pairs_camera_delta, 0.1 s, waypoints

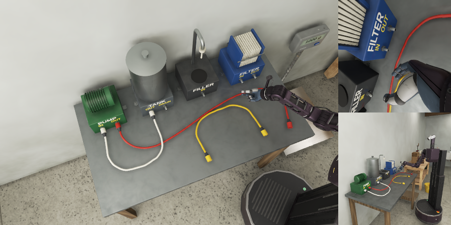R 396 -107 1527, -94 -4 33, 33 7 94, 46, tips 13 10 104, 20 69 105, 6 69 105, -9 34 55, -18 33 50. Base. Camera 1488, -3 -41 -91

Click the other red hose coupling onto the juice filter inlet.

position x=+10 y=+4 z=-7 rotation rx=+10.2 ry=-1.3 rz=-5.3 grip=+1 thumb thumb_x=+0 thumb_y=+0 thumb_z=+0 middle middle_x=+0 middle_y=+0 middle_z=+0 ring ring_x=+0 ring_y=+0 ring_z=+1 little little_x=+1 little_y=+0 little_z=+1 | base forward=+0 left=-1 turn_left=+0.0
